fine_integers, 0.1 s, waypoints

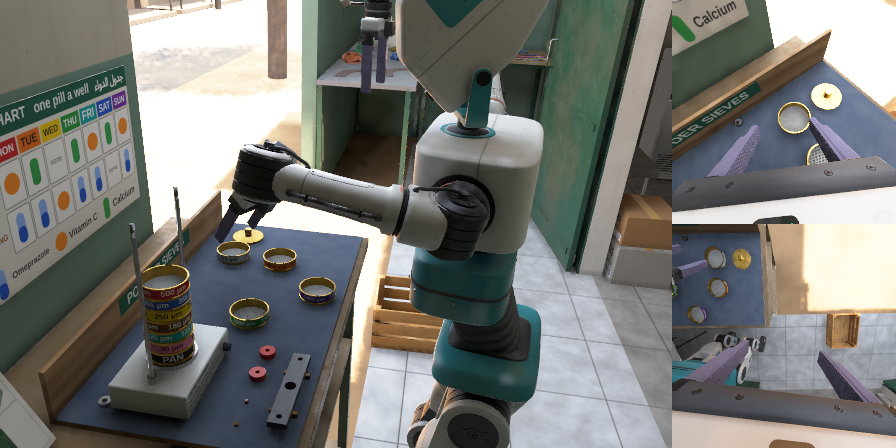R 373 -415 1279, 0 0 -100, 0 -100 0, 128. L 585 -29 979, 53 -19 -82, -34 -94 0, 92. Base. Camera -41 1078 1596, 29 -86 -43, -94 -33 3
37299,-41456,127900,31404,-2,12,12800,58493,-2905,97938,28630,-5029,8904,9190,0,0,0

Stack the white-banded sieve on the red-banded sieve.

37281,-41450,127923,31414,-6,6,12800,60197,-5835,94933,28797,-4286,9096,9190,-6,2,1
